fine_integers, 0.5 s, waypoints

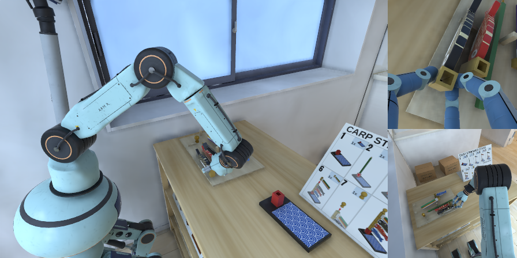R 442 -66 47, 1 68 -73, 100 -1 1, 10, tips 0 -29 145, 5 2 146, -5 2 146. Base. Camera 140 -685 606, 30 83 -47, 93 -37 -7
44186,-6593,4658,-17891,-17851,-7098,1029,0,-2858,14541,489,228,14572,-497,226,14572,0,0,0

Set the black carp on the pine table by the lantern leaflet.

44200,-6598,9309,-17827,-17777,-7185,2481,0,-377,13451,-2467,-1456,11805,2462,-1457,11807,-13,-14,0
